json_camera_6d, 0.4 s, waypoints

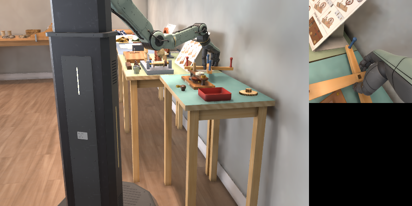R 343 -230 1930, -1 96 28, 79 -16 59, 48, tips 20 23 148, 29 90 150, 9 90 149, -13 52 67. Base. Camera 1216, -1 -96 -29
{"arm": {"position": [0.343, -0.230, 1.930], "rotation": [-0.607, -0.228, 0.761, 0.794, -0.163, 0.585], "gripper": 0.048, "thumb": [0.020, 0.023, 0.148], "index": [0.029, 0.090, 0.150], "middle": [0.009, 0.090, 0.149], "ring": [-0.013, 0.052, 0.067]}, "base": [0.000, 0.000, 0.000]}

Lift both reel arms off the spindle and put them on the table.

{"arm": {"position": [0.362, -0.190, 1.959], "rotation": [-0.561, -0.236, 0.793, 0.827, -0.171, 0.535], "gripper": 0.033, "thumb": [0.022, 0.053, 0.140], "index": [0.029, 0.074, 0.147], "middle": [0.008, 0.074, 0.145], "ring": [-0.013, 0.052, 0.067]}, "base": [0.000, 0.000, 0.000]}
